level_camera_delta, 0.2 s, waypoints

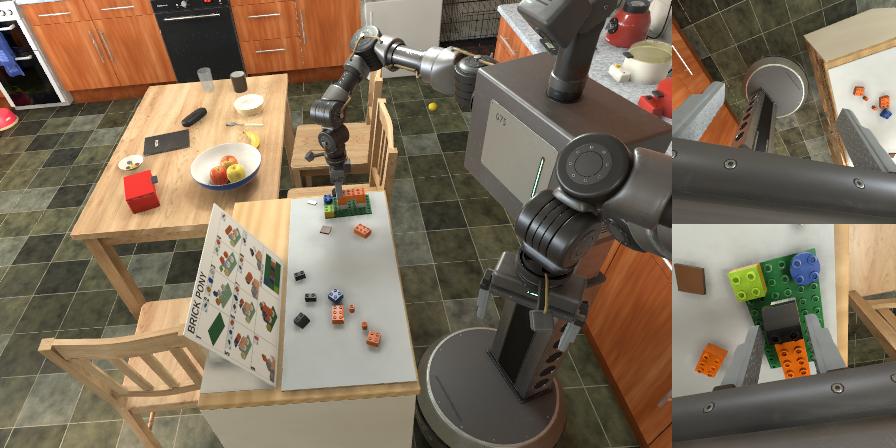R -71 986 1183, -1 100 0, -7 0 100, 42. L 233 616 393, 0 100 0, -86 0 52, 110. Base. Camera 1078, -6 69 72, 100 8 0

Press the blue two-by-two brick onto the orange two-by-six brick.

R500496500499499499500 L500500501 B500500499
